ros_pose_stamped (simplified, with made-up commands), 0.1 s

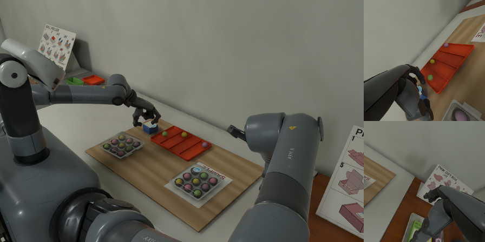R 481 -326 242, -1 0 -100, 99 -13 -1, 96, tips 17 -13 122, 29 106 123, 6 107 125, -18 107 121. L 596 355 83, -2 1 -100, -97 25 2, 22, tips 17 -20 108, 26 -73 109, 6 -44 75, -13 -40 67. Camera -87 -590 750, 60 63 -49, 72 -69 -1
right_pose: {position: {x: 0.4812, y: -0.3256, z: 0.2421}, orientation: {x: -0.752, y: -0.659, z: 0.003, w: 0.006}}
right_gripper: {position: 0.0960}
right_thumb: {thumb_x: 0.0169, thumb_y: -0.0127, thumb_z: 0.1219}
right_index: {index_x: 0.0291, index_y: 0.1060, index_z: 0.1235}
right_middle: {middle_x: 0.0056, middle_y: 0.1070, middle_z: 0.1246}
right_ring: {ring_x: -0.0180, ring_y: 0.1068, ring_z: 0.1211}
left_pose: {position: {x: 0.5955, y: 0.3548, z: 0.0835}, orientation: {x: 0.613, y: -0.790, z: -0.009, w: 0.005}}
left_gripper: {position: 0.0224}
left_thumb: {thumb_x: 0.0173, thumb_y: -0.0195, thumb_z: 0.1075}
left_index: {index_x: 0.0264, index_y: -0.0731, index_z: 0.1094}
left_middle: {middle_x: 0.0056, middle_y: -0.0437, middle_z: 0.0751}
left_ring: {ring_x: -0.0131, ring_y: -0.0402, ring_z: 0.0669}

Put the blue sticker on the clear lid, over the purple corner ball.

right_pose: {position: {x: 0.4813, y: -0.3255, z: 0.2421}, orientation: {x: -0.752, y: -0.659, z: 0.003, w: 0.006}}
left_pose: {position: {x: 0.6080, y: 0.3603, z: 0.0821}, orientation: {x: 0.549, y: -0.836, z: -0.010, w: 0.004}}
left_thumb: {thumb_x: 0.0175, thumb_y: -0.0202, thumb_z: 0.1074}
left_index: {index_x: 0.0264, index_y: -0.0730, index_z: 0.1095}
left_middle: {middle_x: 0.0056, middle_y: -0.0438, middle_z: 0.0745}
left_ring: {ring_x: -0.0131, ring_y: -0.0402, ring_z: 0.0671}
